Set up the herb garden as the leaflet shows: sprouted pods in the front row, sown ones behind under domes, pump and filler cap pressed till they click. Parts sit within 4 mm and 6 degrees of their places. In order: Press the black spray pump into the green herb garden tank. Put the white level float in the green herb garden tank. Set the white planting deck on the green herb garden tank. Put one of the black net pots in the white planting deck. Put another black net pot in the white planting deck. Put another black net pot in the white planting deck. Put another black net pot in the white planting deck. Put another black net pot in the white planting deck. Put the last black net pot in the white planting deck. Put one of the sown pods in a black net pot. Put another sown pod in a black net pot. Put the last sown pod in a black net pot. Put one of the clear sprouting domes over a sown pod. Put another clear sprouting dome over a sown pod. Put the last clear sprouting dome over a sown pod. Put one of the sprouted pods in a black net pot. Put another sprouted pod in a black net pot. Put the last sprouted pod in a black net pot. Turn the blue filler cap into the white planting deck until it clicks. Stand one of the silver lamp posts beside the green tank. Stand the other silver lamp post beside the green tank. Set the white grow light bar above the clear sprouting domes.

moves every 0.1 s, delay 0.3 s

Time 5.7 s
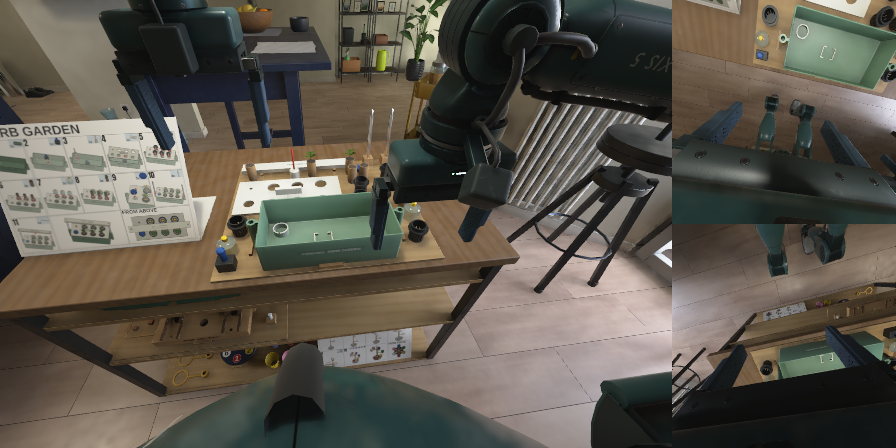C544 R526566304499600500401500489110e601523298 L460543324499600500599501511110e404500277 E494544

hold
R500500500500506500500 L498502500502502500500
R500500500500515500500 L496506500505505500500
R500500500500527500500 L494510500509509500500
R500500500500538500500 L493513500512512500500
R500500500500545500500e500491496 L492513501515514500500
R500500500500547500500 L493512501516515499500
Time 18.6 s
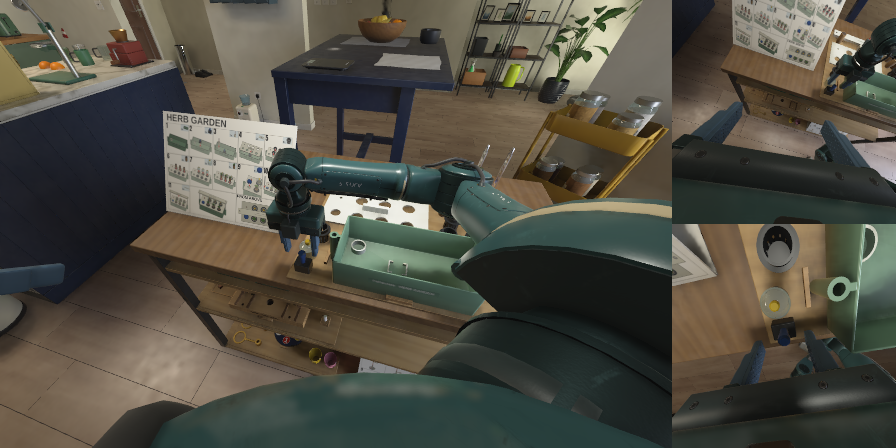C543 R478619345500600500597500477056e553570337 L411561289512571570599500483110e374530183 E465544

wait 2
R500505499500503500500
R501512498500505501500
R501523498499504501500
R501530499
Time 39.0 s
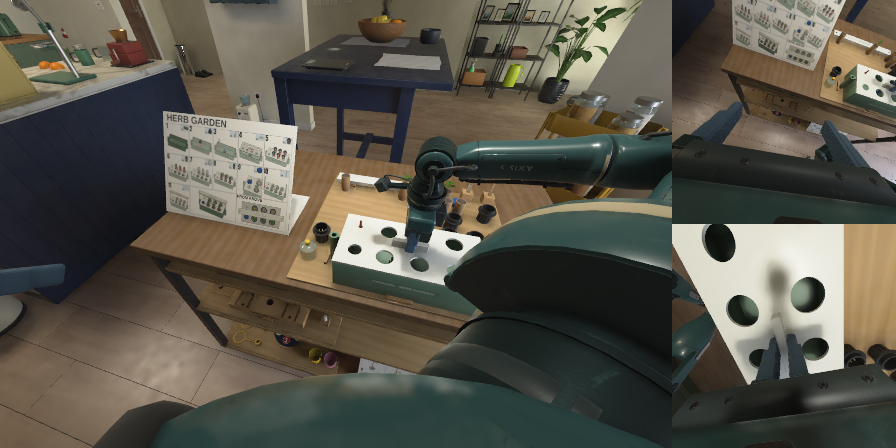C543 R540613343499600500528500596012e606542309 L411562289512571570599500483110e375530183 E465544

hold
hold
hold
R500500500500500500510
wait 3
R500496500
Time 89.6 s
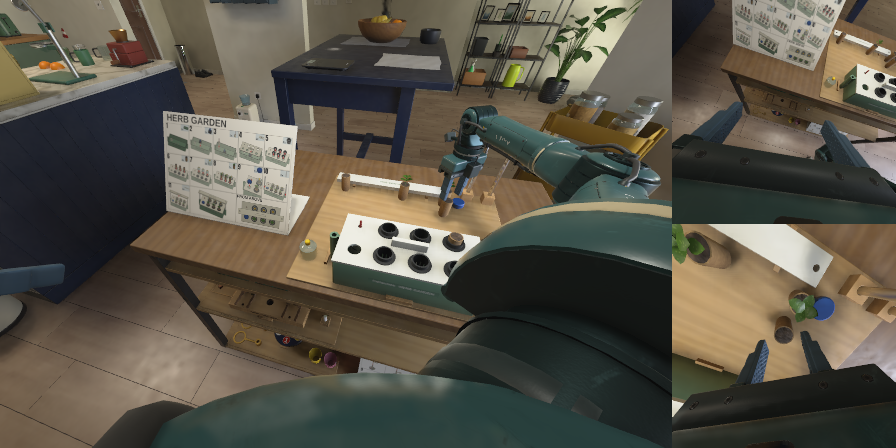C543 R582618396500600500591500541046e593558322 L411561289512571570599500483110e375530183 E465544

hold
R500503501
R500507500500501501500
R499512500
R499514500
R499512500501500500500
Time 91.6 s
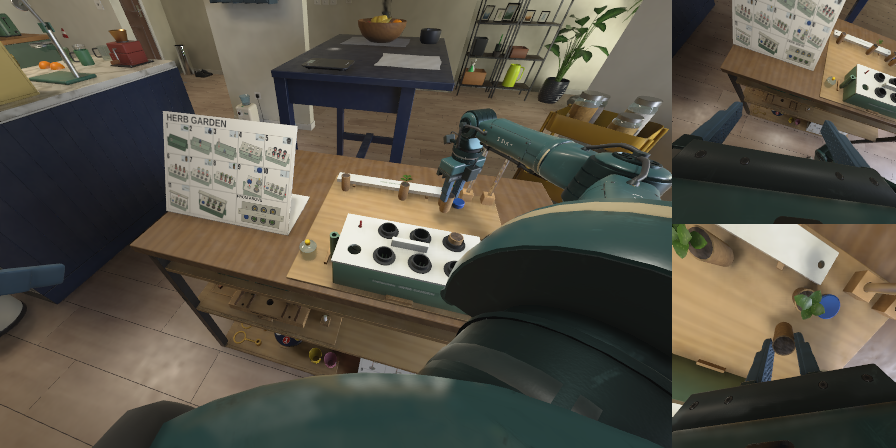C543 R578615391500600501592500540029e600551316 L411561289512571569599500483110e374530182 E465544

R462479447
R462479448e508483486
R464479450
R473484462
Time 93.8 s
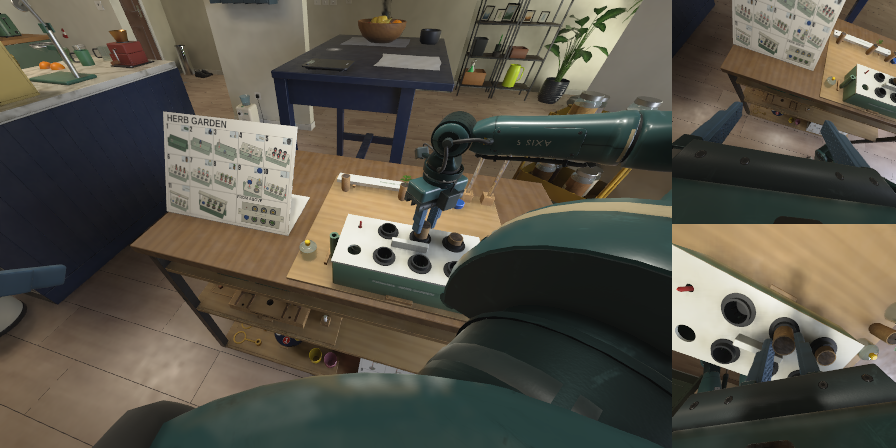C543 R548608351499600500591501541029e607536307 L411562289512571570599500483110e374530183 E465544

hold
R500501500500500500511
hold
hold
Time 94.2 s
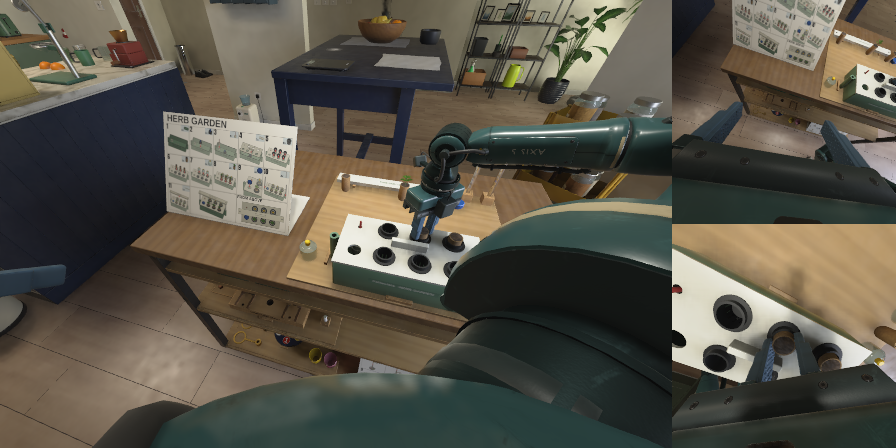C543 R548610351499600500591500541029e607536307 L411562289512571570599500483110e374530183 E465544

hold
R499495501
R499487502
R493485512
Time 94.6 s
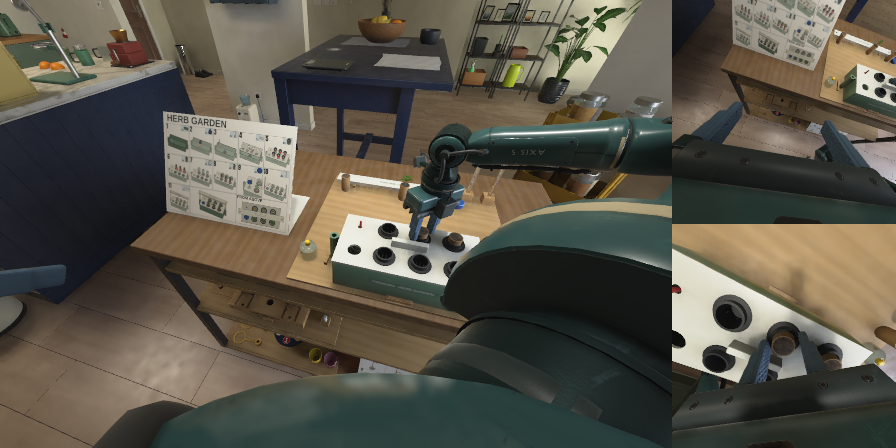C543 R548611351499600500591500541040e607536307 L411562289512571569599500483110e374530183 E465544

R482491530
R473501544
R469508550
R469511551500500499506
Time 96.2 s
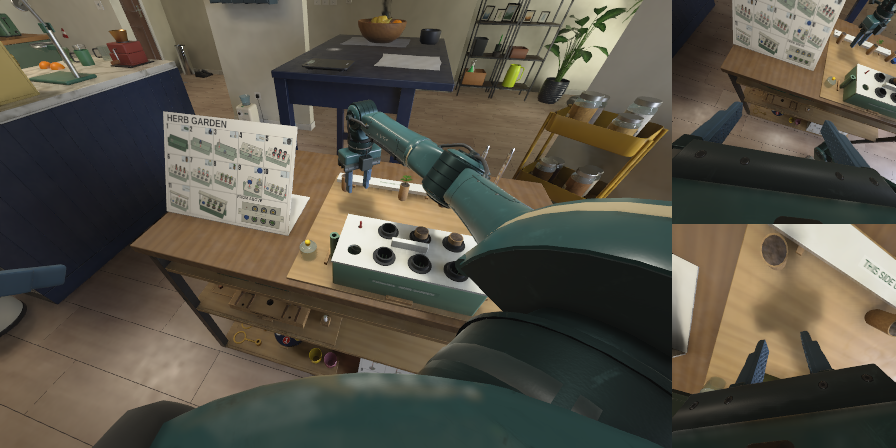C543 R514618406500600499591501541046e549565339 L411562289512571570599500483110e375530183 E465544

B504499500
B516495500
B532489500
B544485500
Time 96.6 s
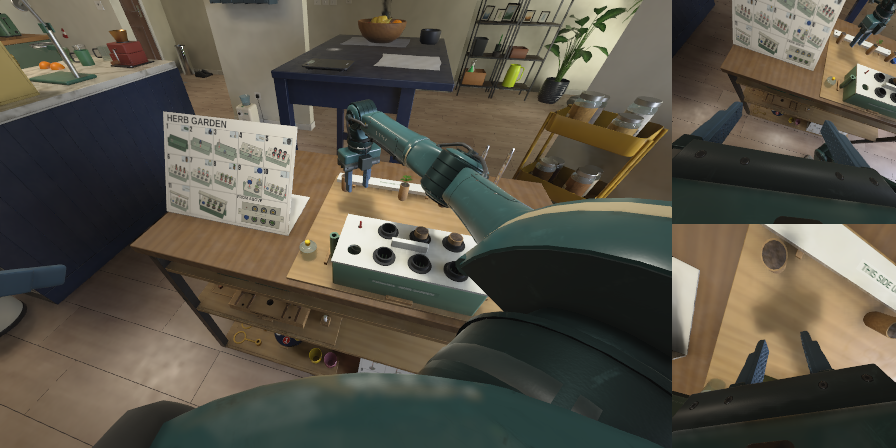C543 R514618406500600500591500541046e549565339 L411562289512571570599500483110e374530183 E465544

B548484500
B543486501
B530490501
B514496500
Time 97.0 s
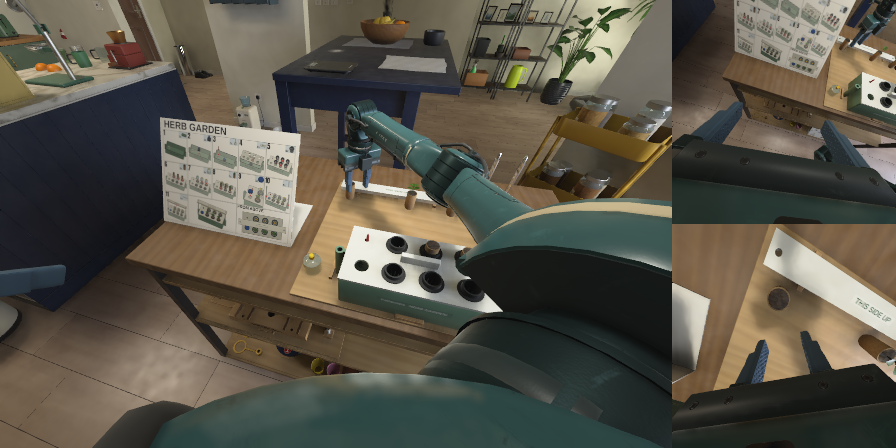C543 R515618406500600500591500541046e550565336 L411562289512571570599500483110e375530180 E465544

hold
hold
hold
R500502501
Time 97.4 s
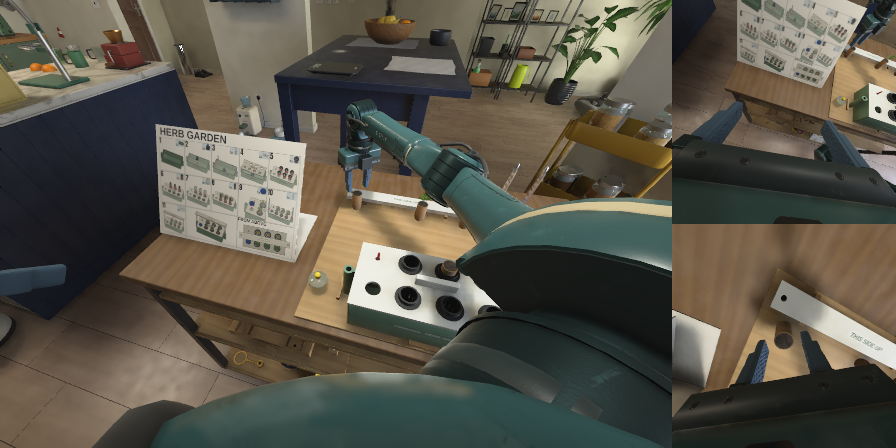C543 R515618406500600500591500541046e549565339 L411562289512571569599500483110e374530182 E465544

hold
hold
hold
hold
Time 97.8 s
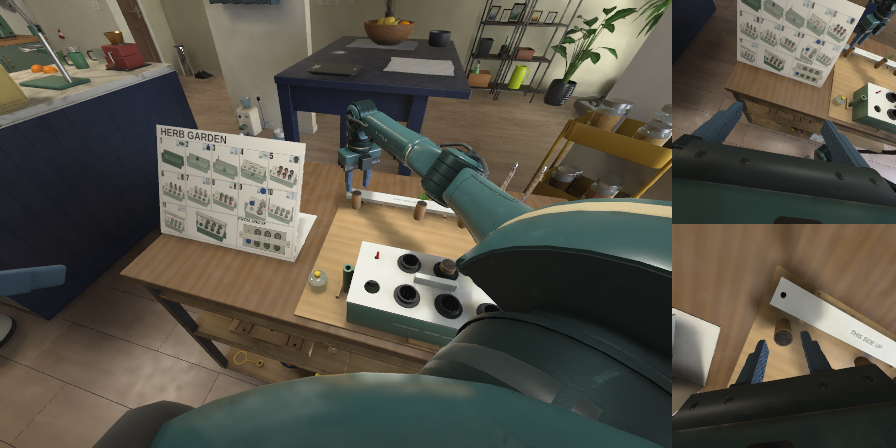C543 R515618406500600500591500541046e549565339 L411562289512571570599500483110e374530183 E465544

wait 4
Re503493502
Re505489502
Re505487503
R500501499e504489503
Re503489503
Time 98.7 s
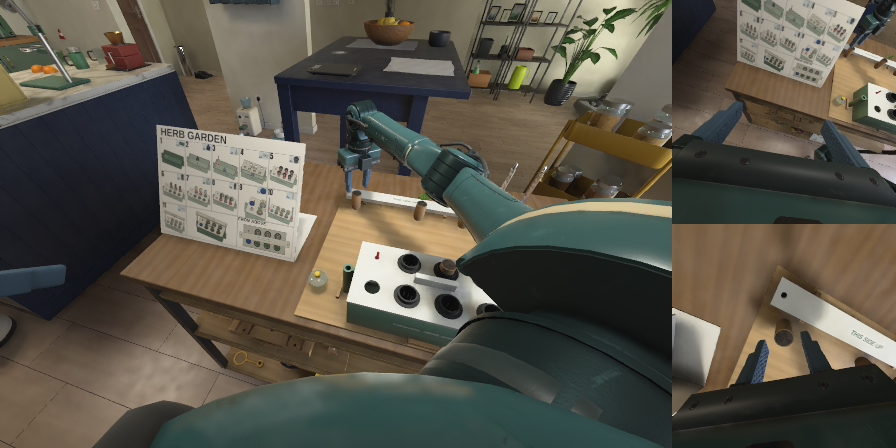C543 R514618406500600500591500541046e550563339 L411562289512571569599500483110e375530183 E465544

Re502488503
Re502489502
Re502487502
hold
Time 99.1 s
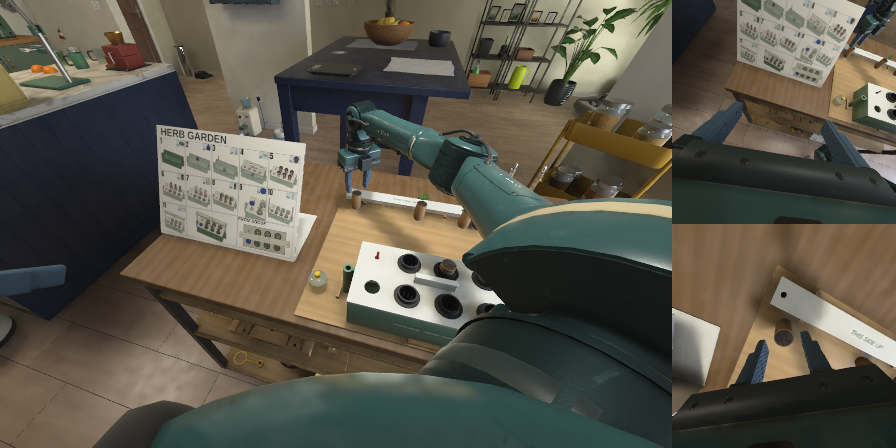C543 R514618406500600500591500541046e551558340 L411562289512571570599500483110e374530183 E465544

hold
hold
R501504499499500500500
R501507498
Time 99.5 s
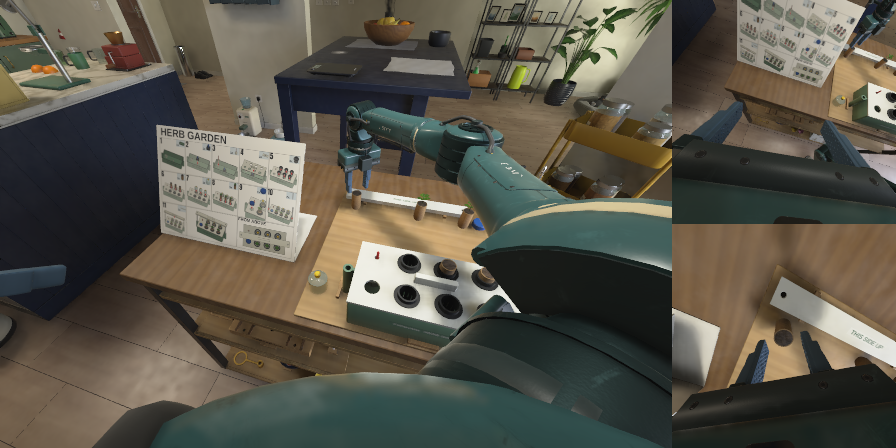C543 R514618406500600500591500541046e552555341 L411562289512571569599500483110e374530183 E465544

R500511498500500501500
R500512499500501501500
R500511499
R500509499500500500478
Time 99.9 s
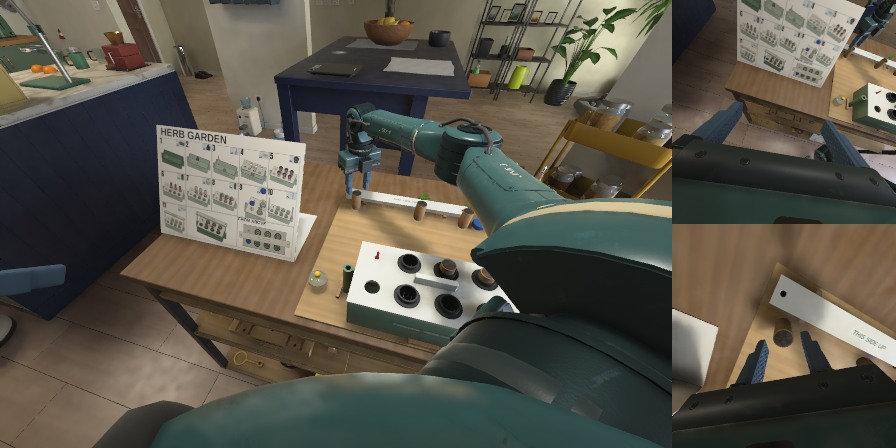C543 R515621405499600500591501541046e552556340 L411562289512571570599500483110e375530183 E465544

R500505500
hold
hold
hold
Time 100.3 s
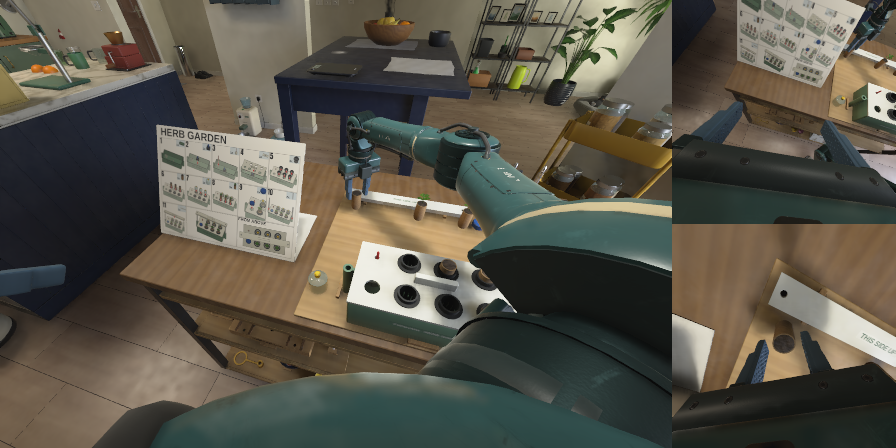C543 R515624405499600500591501541037e552558340 L411562289512571570599500483110e374530183 E465544

hold
R500498500
R500492498
R502484493
R507479480
R512477465
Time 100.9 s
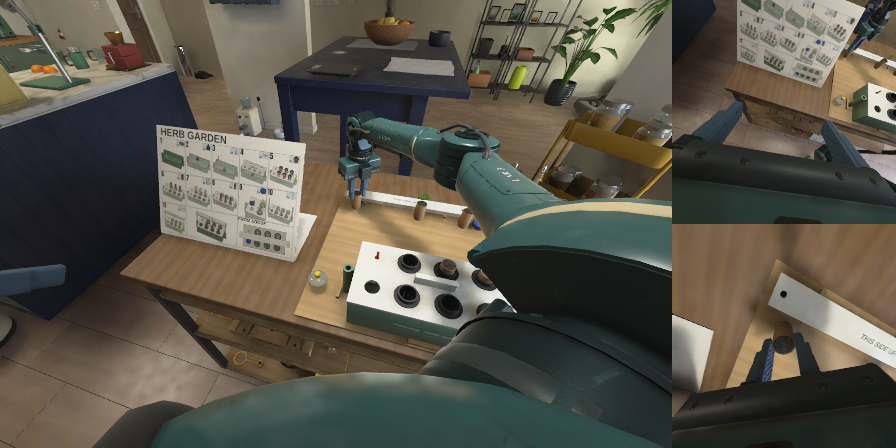C543 R515624405499600500591501541029e552557340 L411562289512571569599500483110e374530183 E465544

R515479453
R517480446
R518482443
R518483442
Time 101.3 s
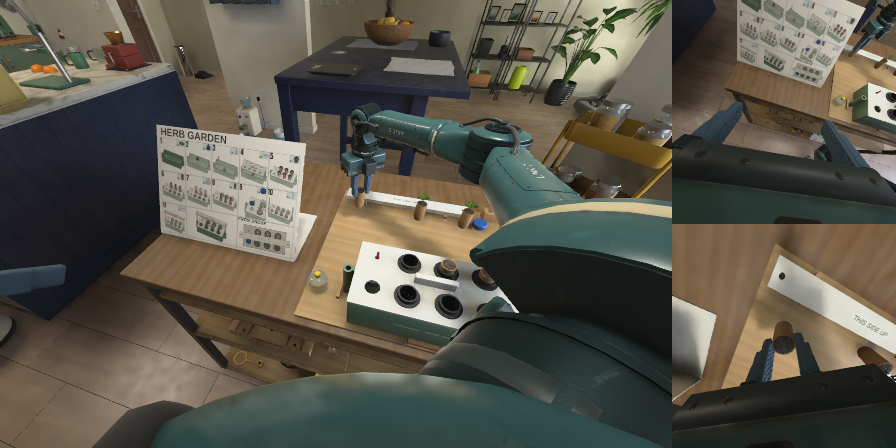C543 R518615395499600501591501541029e570553336 L411562289512571569599500483110e374530183 E465544

R518484441
R518484442
R518483442
R518483443499500499500
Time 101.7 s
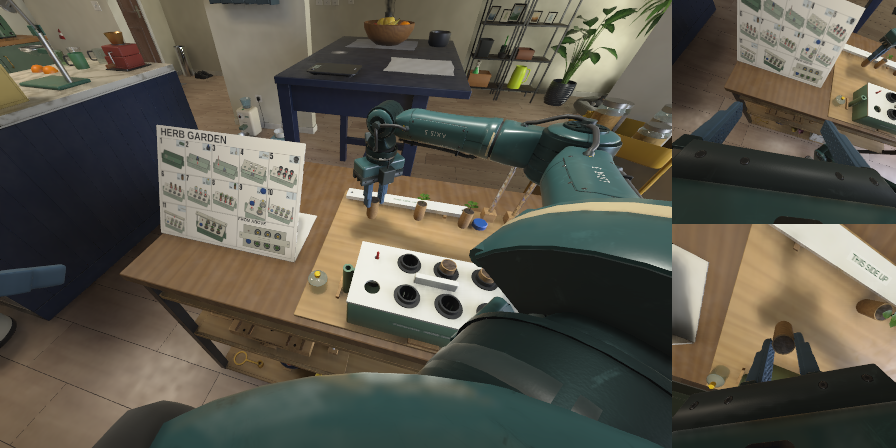C543 R525608372499600501591501541029e589549326 L411562289512571570599500483110e374530183 E465544

R518484443
R517484444
R514487456
R509491471
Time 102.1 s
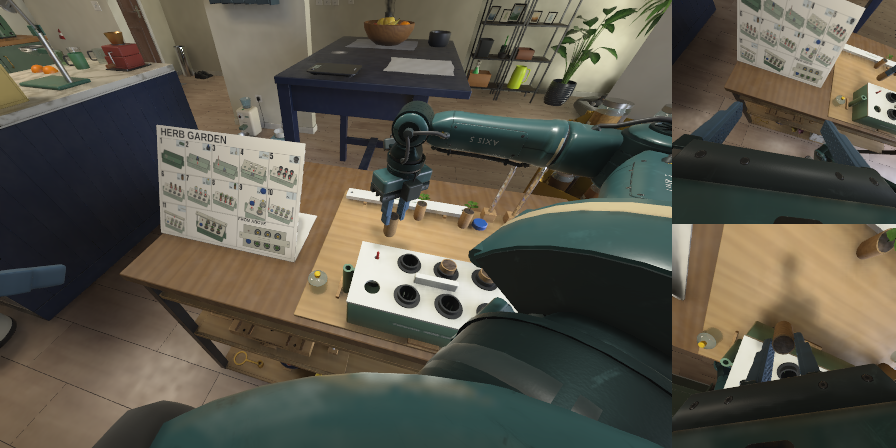C543 R533601349500600501591500541029e602545314 L411562289512571569599500483110e374530183 E465544

R505495485
R502498492
R501499497
hold
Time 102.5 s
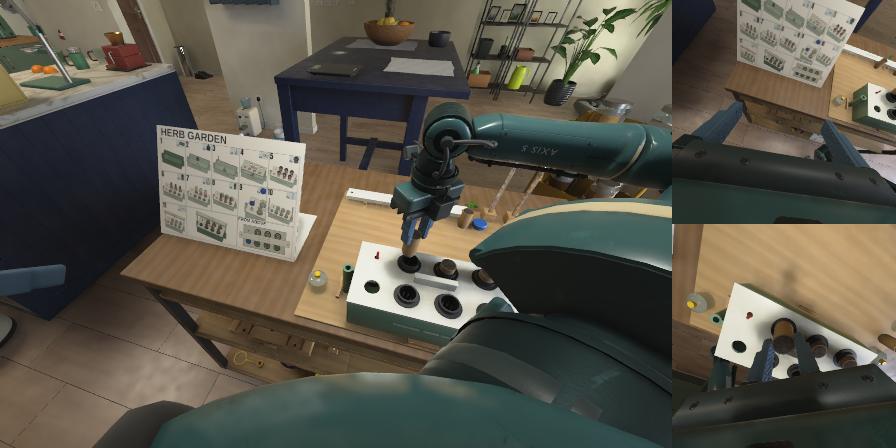C543 R538596332500600501591500541029e609543305 L411562289512571570599500483110e374530183 E465544

R500500500
hold
hold
R500505500499500500500
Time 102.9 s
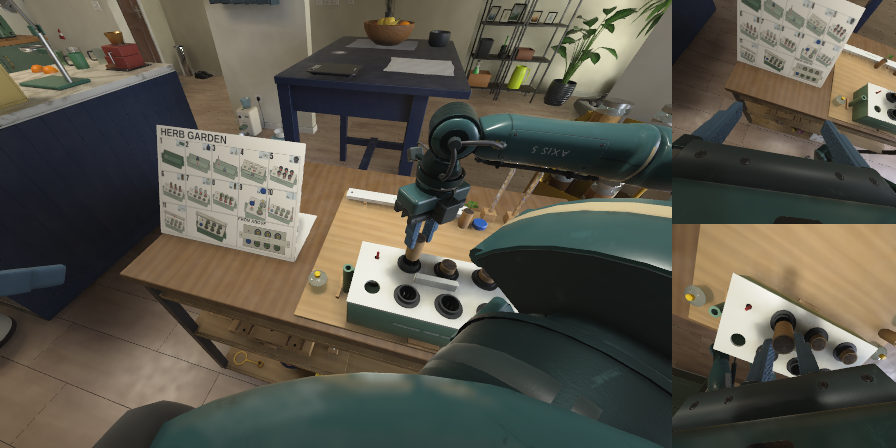C543 R538596331500600500591500541029e609542305 L411562289512571570599500483110e374530183 E465544

R500510500
R500516500499500500500
R500521499
R499523499
R499522499
R500518500
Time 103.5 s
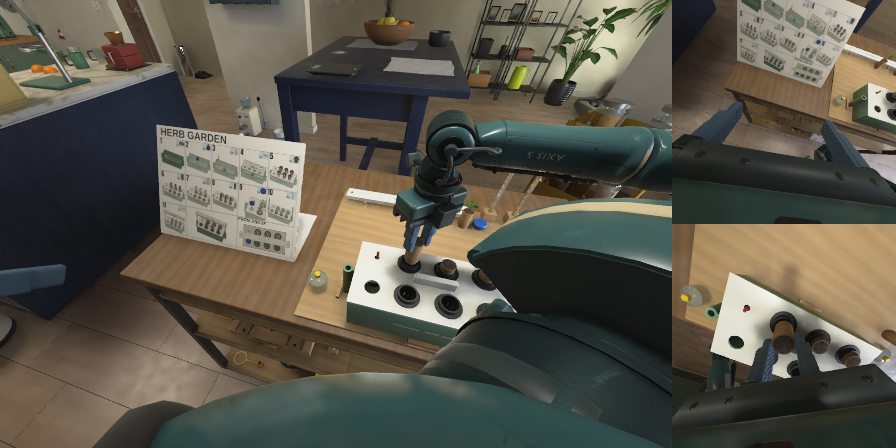C543 R538601331500600499591501541029e609542305 L411562289512571570599500483110e374530183 E465544

R500513500
R500507500
hold
hold
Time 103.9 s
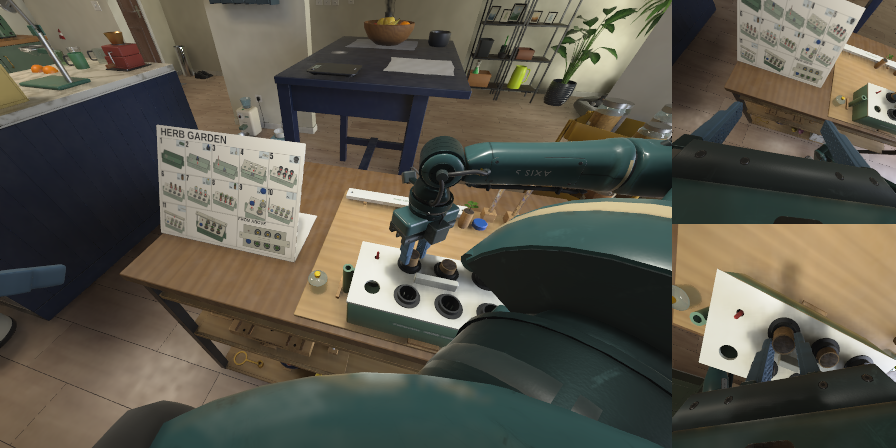C543 R538609331500600499591501541029e608543306 L411562289512571569599500483110e374530183 E465544

R500501500500500500511
hold
hold
R501500500
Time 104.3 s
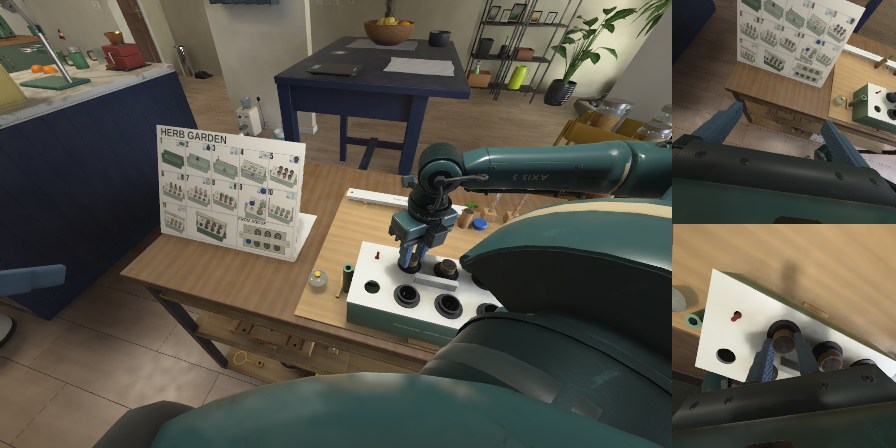C543 R538610331500600499591501541029e608543306 L411562289512571570599500483110e374530183 E465544

R500495500
R499487500
R487482501
R467485502
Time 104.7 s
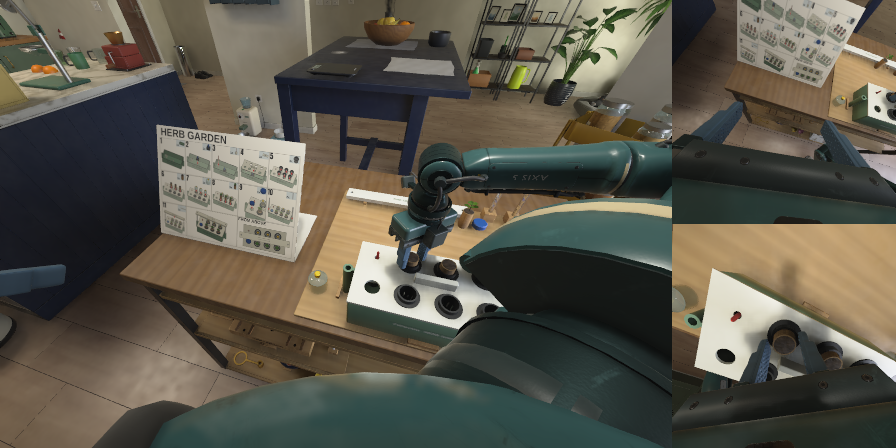C543 R538610331500600499591500541040e608543306 L411562289512571569599500483110e374530183 E465544

R450494502e463514547
R441504502e451513551
R440512501501500500490
R440516501
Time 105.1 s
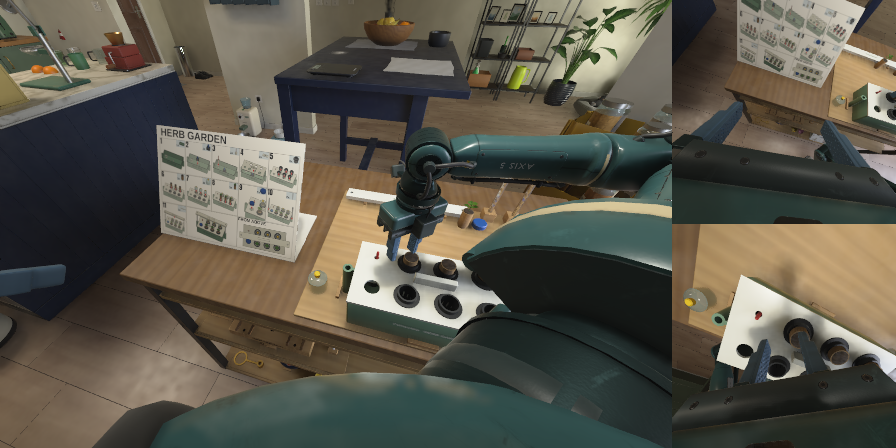C543 R526604331500600499591501541040e600546317 L411562289512571570599500483110e374530183 E465544

R443519501
R445523501
R456524500
R474520500
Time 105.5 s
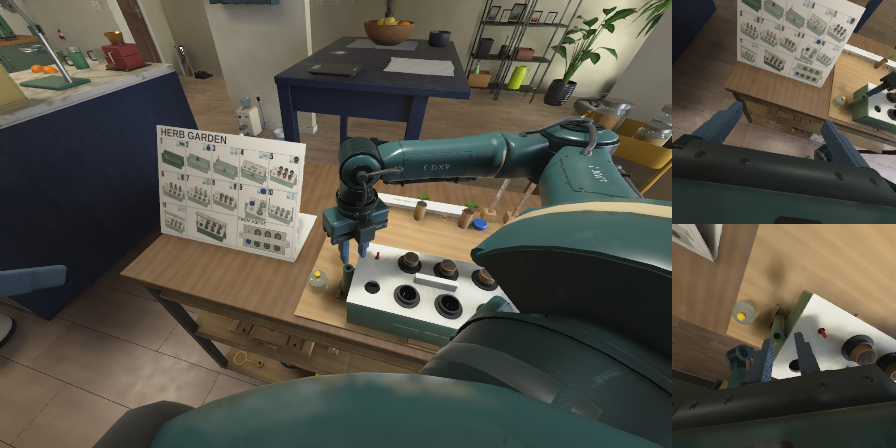C543 R501610332500600499591500541030e577552334 L411562289512571569599500483110e375530183 E465544

R489514501
R496509500
R499504500
hold
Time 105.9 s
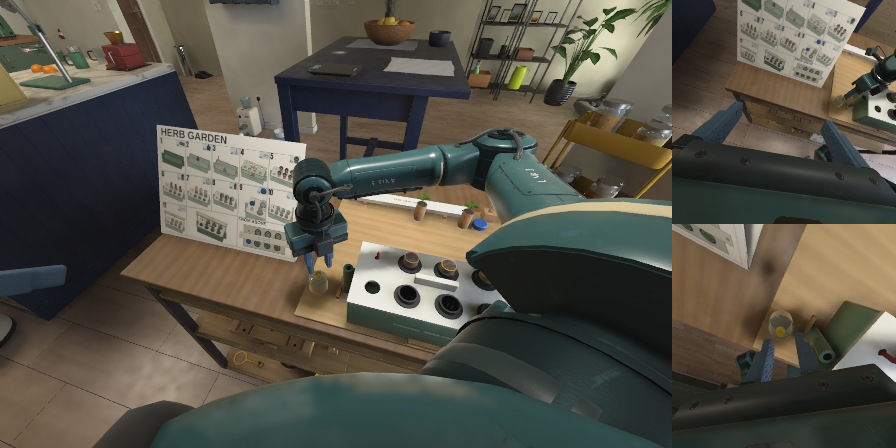C543 R488618332500600499591500541030e563558338 L411562289512571569599500483110e374530183 E465544

hold
R500500500
hold
hold
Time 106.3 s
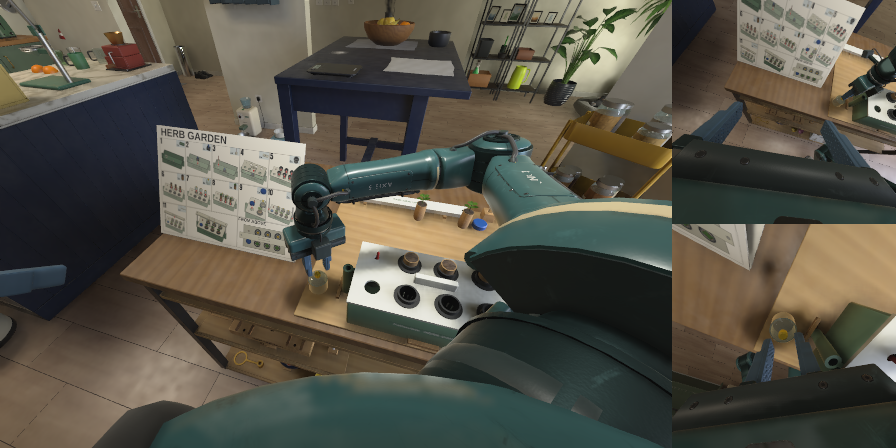C543 R488619332500600500591500541030e563558338 L411562289512571570599500483110e374530183 E465544

R500503500
R499507500501500500500
R499511500
R499512500
R500511500
R500509500500500501470
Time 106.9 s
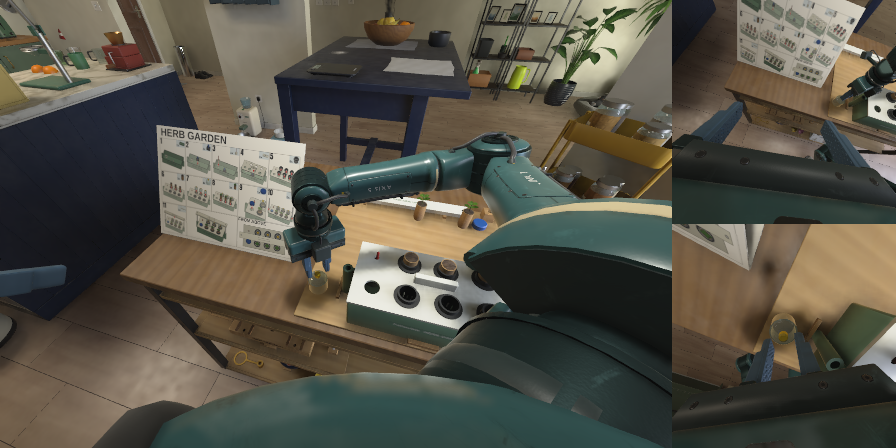C543 R488622332500600500591500541030e563559338 L411562289512571570599500483110e374530183 E465544

R500505500
hold
hold
hold
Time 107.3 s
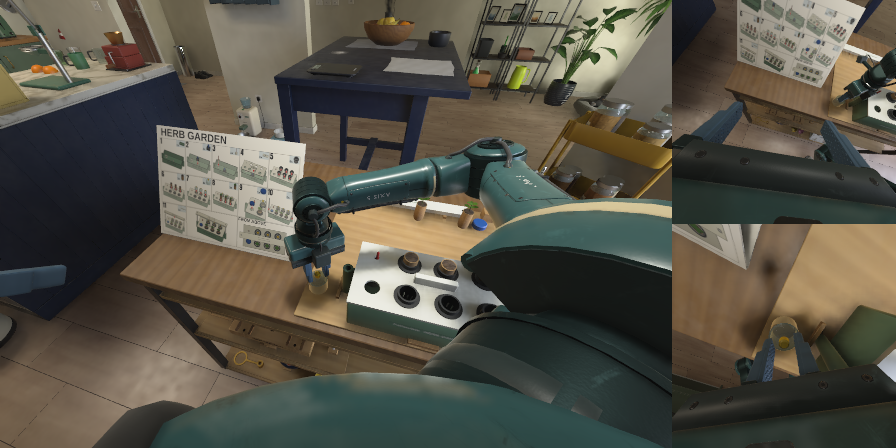C543 R488626332499600500591501541019e563561337 L411562289512571570599500483110e374530183 E465544

hold
R500499500
R500491500
R500479500
R500462500e501481503
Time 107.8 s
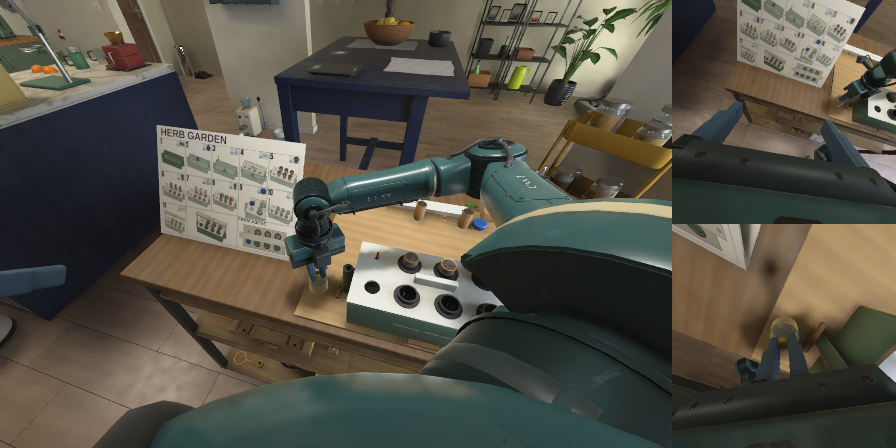C543 R488626332499600500591501541013e563561337 L411562289512571570599500483110e374530183 E465544

R503448500
R513443500500500499500
R526447499
R542462499
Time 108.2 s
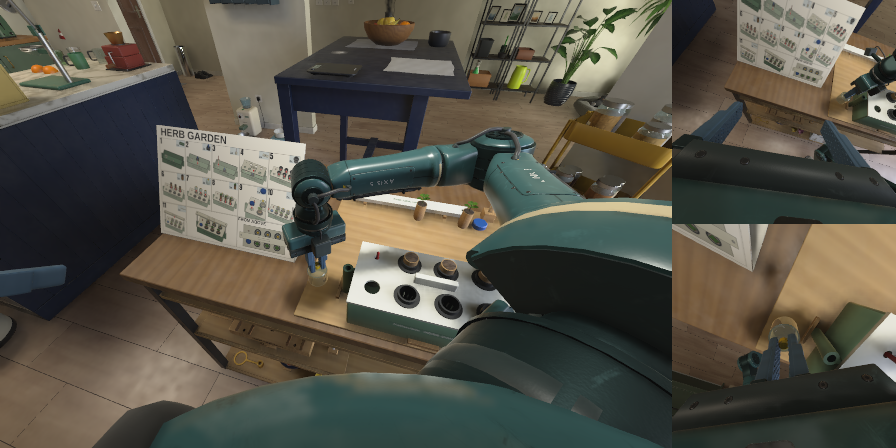C543 R488611332499600501591501541013e564554338 L411562289512571569599500483110e375530183 E465544

R555477499
R563491499
R564498499499500499500
R563501499
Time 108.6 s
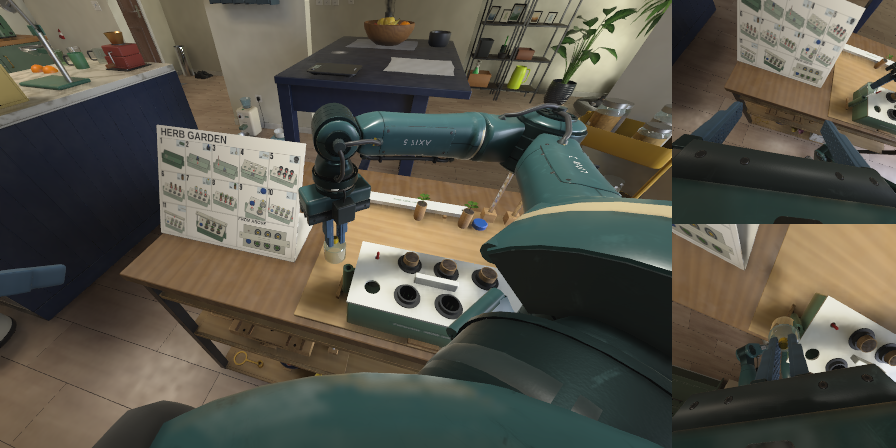C543 R504594331499600501591501541013e580547333 L411562289512571570599500483110e375530183 E465544

R560501499
R545501499
R528500499
R514500500
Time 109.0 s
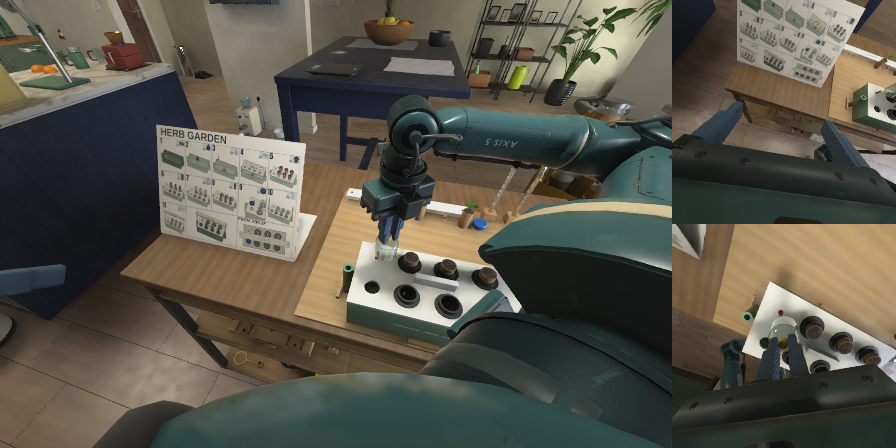C543 R530594331499600500591501541013e603544313 L411562289512571570598500483110e374530182 E465544

R507500500
hold
hold
hold
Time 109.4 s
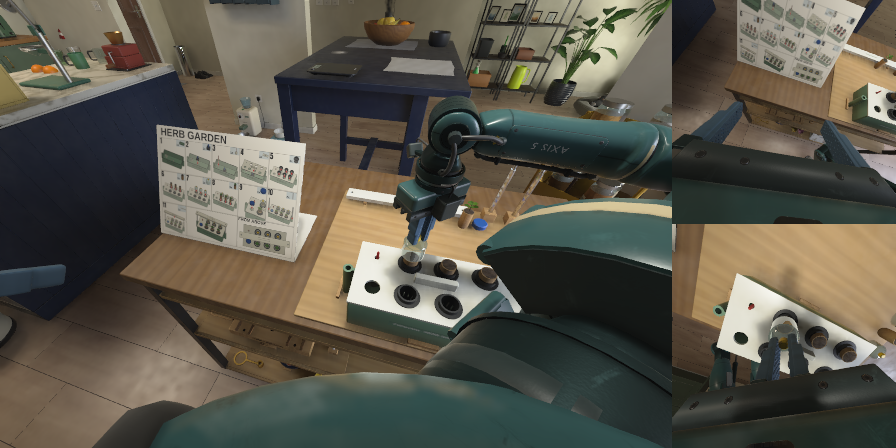C543 R538594331500600500591500541013e609543305 L411562289512571570599500483110e374530183 E465544

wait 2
R500504501
R500509501499500501500
R500515501
R500518500
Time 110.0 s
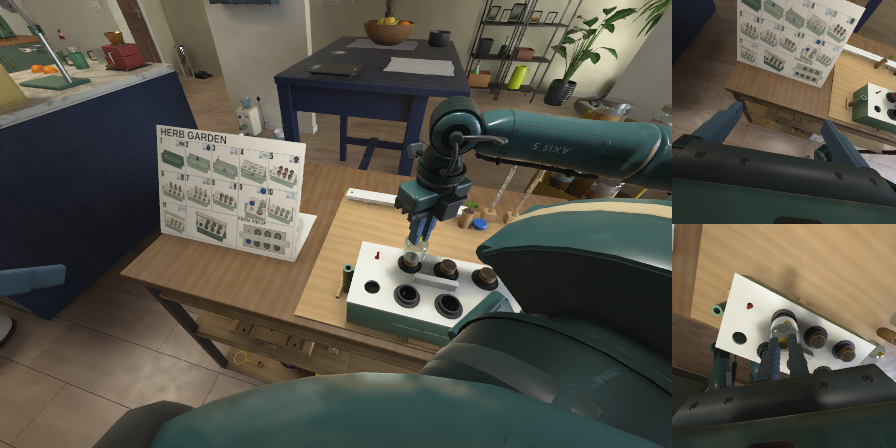C543 R538594331500600500591500541013e609543305 L411562289512571570599500483110e374530183 E465544

R500516500
R500511500
R500506500
hold
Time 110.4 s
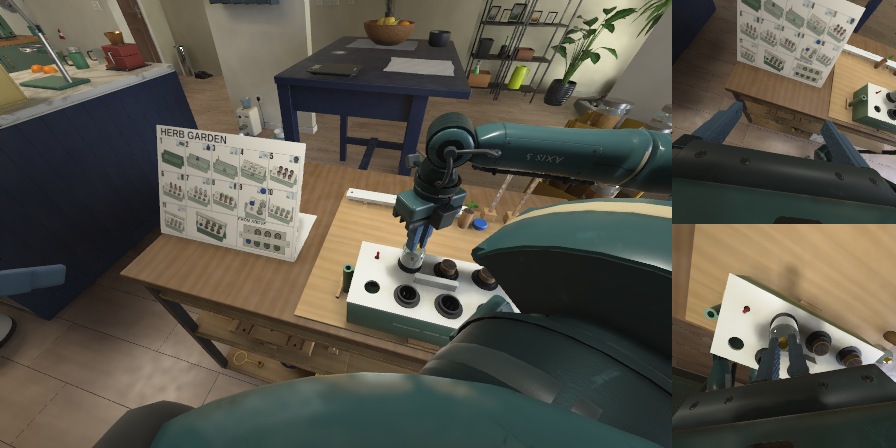C543 R538601331499600499591501541013e609543305 L411562289512571569599500483110e374530183 E465544

hold
R500501500500500500511
hold
hold
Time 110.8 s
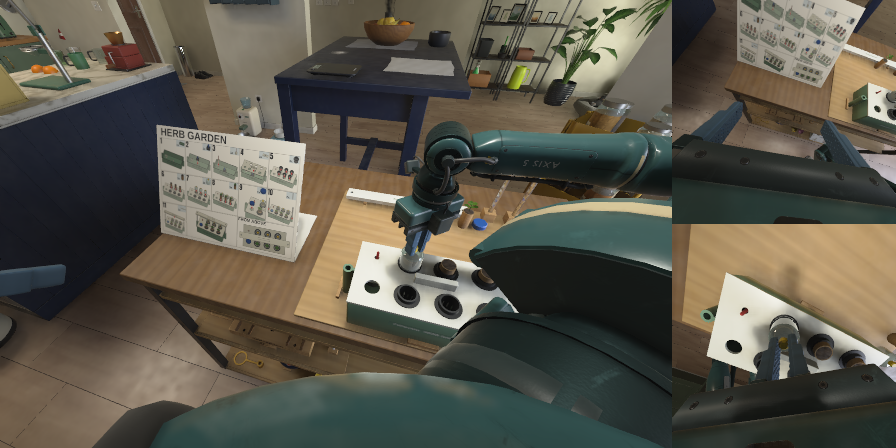C543 R538602332499600500591501541013e609543305 L411562289512571570599500483110e374530183 E465544

hold
R501494500
R502485500
R514481502
R536485505e518498466
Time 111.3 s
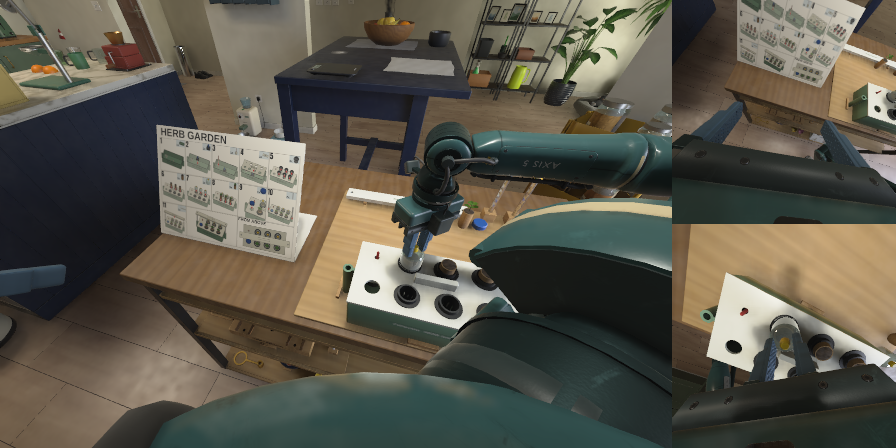C543 R538602331499600500591501541024e609543305 L411562289512571569599500483110e374530183 E465544

R554495507500500500506e522497451
R561507507e519495448
R563514507e513493452
R564517508e510495456
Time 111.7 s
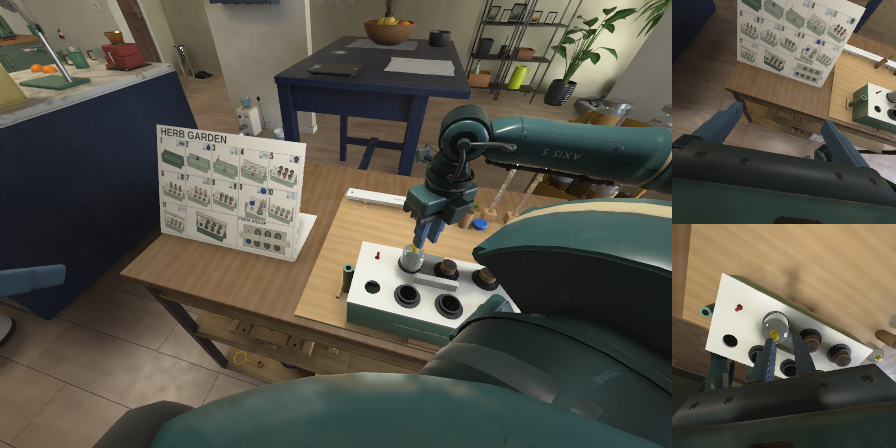C543 R548596333499600500591501541024e615542292 L411562289512571569599500483110e375530183 E465544

R563517508e506495464
R563516508e503495472
R563516507500500499500e502498478
R563516508e501501486
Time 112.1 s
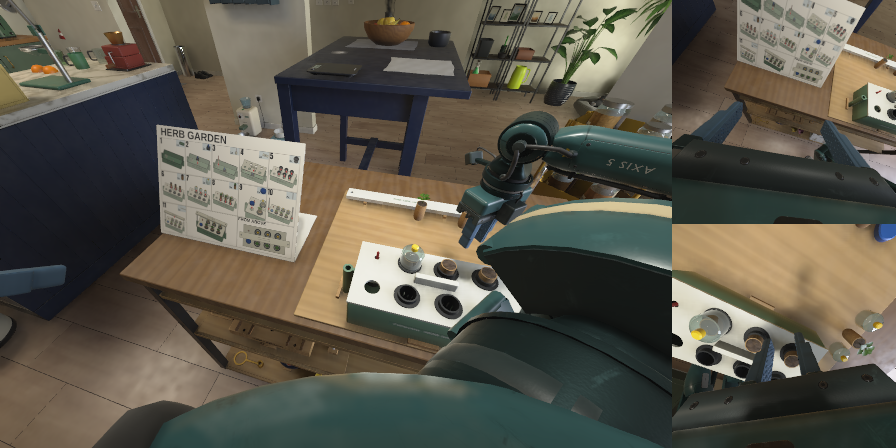C543 R574602336499600500591501541030e620540274 L411562289512571570599500483110e375530183 E465544

R561519508e501504492
R559523508
R546523506
R528521504
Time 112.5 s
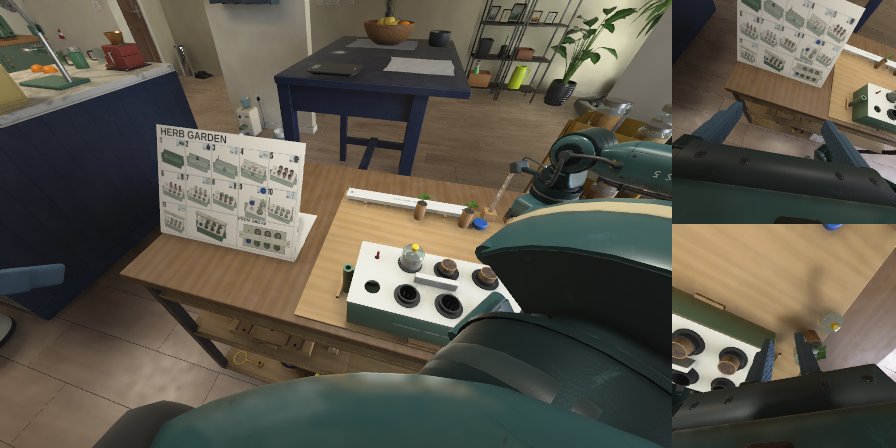C543 R601608339499600499591501541030e620540268 L411561289512571570599500483110e374529183 E465544

R512515503
R504509502
hold
R500501500
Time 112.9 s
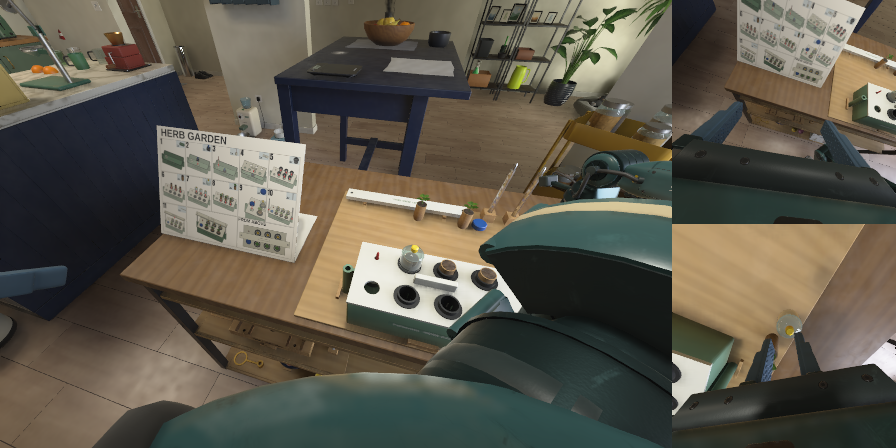C543 R617617341499600499591501541030e620541269 L411562289512571570599500483110e374530182 E465544

hold
hold
hold
hold
